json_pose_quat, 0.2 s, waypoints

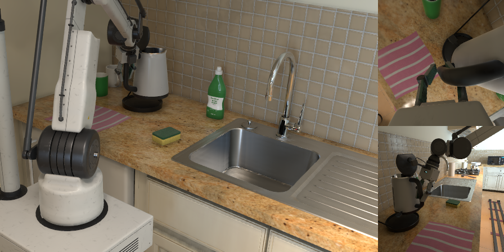R 671 383 1078, 26 33 -91, 93 -33 15, 24. Base. Camera -677 -819 1652, 77 50 -40, 56 -82 6
{"arm": {"position": [0.671, 0.383, 1.078], "rotation": [0.058, -0.788, -0.577, -0.206], "gripper": 0.024}, "base": [0.000, 0.000, 0.000]}

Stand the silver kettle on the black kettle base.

{"arm": {"position": [0.673, 0.416, 1.067], "rotation": [0.045, -0.769, -0.599, -0.218], "gripper": 0.000}}
